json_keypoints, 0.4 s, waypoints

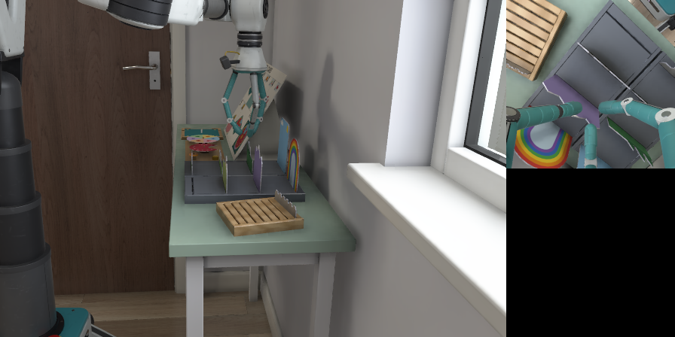R 585 17 957, 0 0 -100, -27 96 0, 23, tips 0 -18 199, 16 9 199, -15 9 199. Camera 528 -1184 1234, 6 95 -30, 100 -5 3
{"arm": {"points": [584.7, 17.4, 1077.1, 590.7, -3.8, 957.1, 579.2, 38.1, 957.0], "thumb": [0.0, -18.4, 199.0], "index": [15.6, 9.1, 199.3], "middle": [-15.4, 9.1, 199.3]}}

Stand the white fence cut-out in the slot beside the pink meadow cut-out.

{"arm": {"points": [534.7, 119.1, 1043.0, 553.4, 107.6, 923.1, 516.6, 130.1, 923.0], "thumb": [0.0, -19.1, 199.0], "index": [15.3, 9.3, 199.4], "middle": [-15.1, 9.3, 199.3]}}
